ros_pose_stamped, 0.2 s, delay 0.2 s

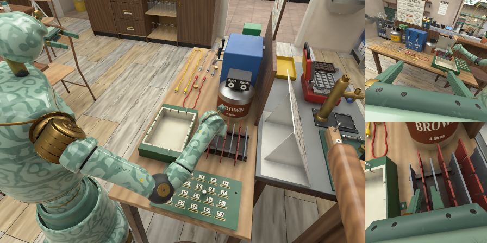R 632 -365 61, 50 29 -82, 50 -87 0, 24. L 377 362 331, 66 -72 -21, -74 -67 -1, 110. Base. Camera 73 -750 769, 50 52 -69, 73 -69 0
right_pose: {position: {x: 0.6318, y: -0.3652, z: 0.0609}, orientation: {x: -0.921, y: -0.246, z: -0.290, w: 0.079}}
right_gripper: {position: 0.0240}
left_pose: {position: {x: 0.3767, y: 0.3618, z: 0.3314}, orientation: {x: 0.712, y: -0.317, z: 0.575, w: 0.250}}
left_gripper: {position: 0.1100}
base: {forward: 0.0000, left: 0.0000, turn_left: 0.000}

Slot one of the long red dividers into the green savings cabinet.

right_pose: {position: {x: 0.6322, y: -0.3644, z: 0.0554}, orientation: {x: -0.921, y: -0.246, z: -0.291, w: 0.079}}
right_gripper: {position: 0.0000}
left_pose: {position: {x: 0.3767, y: 0.3620, z: 0.3314}, orientation: {x: 0.711, y: -0.317, z: 0.575, w: 0.250}}
